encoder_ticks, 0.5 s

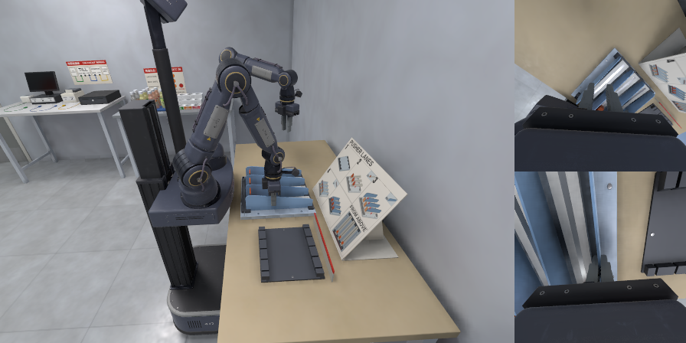R joints -29 35 -22 126 -17 25 26, 352 -147 876, 0 0 -100, 0 -100 0, 3. L joints 4 23 31 93 -30 78 -106, 441 140 1090, 0 0 -100, 62 -78 0, 22. Torso joints 538. Base. Camera 281 -960 1500, 1 86 -50, 100 -3 -4
1719,2448,1801,3481,1850,2337,2348,3,2092,2310,2400,3112,1705,2935,842,22,538,0,0,2048

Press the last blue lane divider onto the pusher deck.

1718,2444,1801,3483,1850,2341,2348,0,2091,2309,2401,3109,1705,2938,842,22,536,0,0,2048
